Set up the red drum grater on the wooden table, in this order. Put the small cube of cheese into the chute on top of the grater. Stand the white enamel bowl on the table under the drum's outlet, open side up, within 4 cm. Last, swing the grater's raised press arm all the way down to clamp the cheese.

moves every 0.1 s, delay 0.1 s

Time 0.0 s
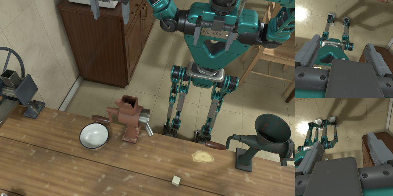C553 R472616423500600500403500526094e487596486 L556628404500600500403500526094e624595419

hold
R501505500498500499500
R502511500496500499495e486510511
R504522501492500497500e477519522
R507535500487499495500
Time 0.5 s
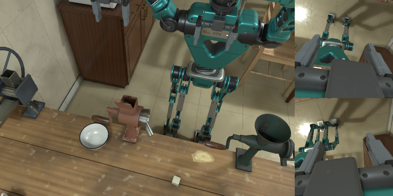C553 R473622423502600493403504526089e481600492 L556628404500600500403500526094e624595419

R509543499484498494500
R512546498483498494496
R514548496483498494500
R516548493483498494497
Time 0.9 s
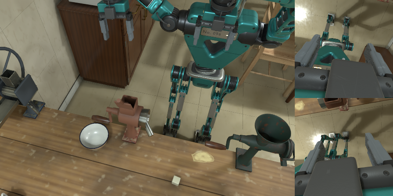C553 R478642422511594468404518520085e468620507 L556628404500600500403500526094e624595419

R520547489484498495500
R522545486486498496500
R524540482488499498500e481564486
R526535479490499499500e490538488
